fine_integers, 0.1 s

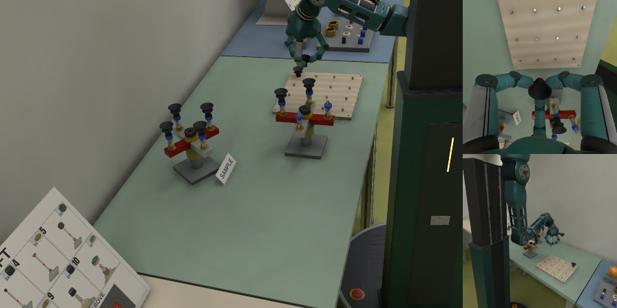R 183 335 161, 1 1 -100, -71 -70 -1, 22, tips 0 -21 136, 17 10 136, -16 9 137. Base. Camera -1213 316 877, 79 15 -59, 10 -99 -12
18251,33510,16057,-28885,12076,-21,2218,0,-2058,13607,1686,973,13645,-1569,906,13669,0,0,0

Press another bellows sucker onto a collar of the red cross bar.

13134,32033,18049,-29774,10071,-3,773,0,-1977,13511,1375,825,13519,-1251,753,13479,-3,-6,0
